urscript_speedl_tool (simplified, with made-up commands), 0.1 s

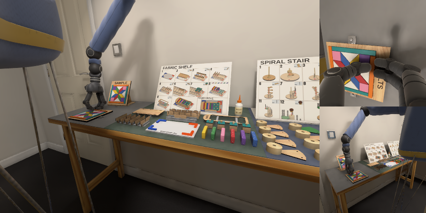R -434 240 885, -10 97 -20, 42 23 88, 5, tips 0 -15 159, 15 13 160, -15 13 160. Camera 254, -1 26 97, 100 5 0

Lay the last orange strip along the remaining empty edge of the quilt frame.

speedl(in_tool([-0.001, -0.003, -0.016, 0.00, 0.00, 0.00]), a=5)
rq_move(239)
set_thumb([0.000, -0.011, 0.001])
set_index([0.000, 0.020, 0.000])
set_middle([0.000, 0.020, 0.000])
